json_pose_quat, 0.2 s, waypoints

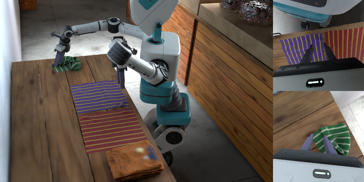R 714 -243 851, 34 -8 -94, -26 -97 -1, 46. L 244 114 942, -8 -4 -100, -38 93 0, 45. Base. Camera 99 1638 1864, 3 -85 -53, -100 -7 6
{"right": {"position": [0.714, -0.243, 0.851], "rotation": [0.019, 0.976, -0.128, 0.175], "gripper": 0.046}, "left": {"position": [0.244, 0.114, 0.942], "rotation": [0.042, 0.192, -0.980, 0.011], "gripper": 0.045}, "base": [0.000, 0.000, 0.000]}

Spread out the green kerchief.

{"right": {"position": [0.714, -0.244, 0.846]}}
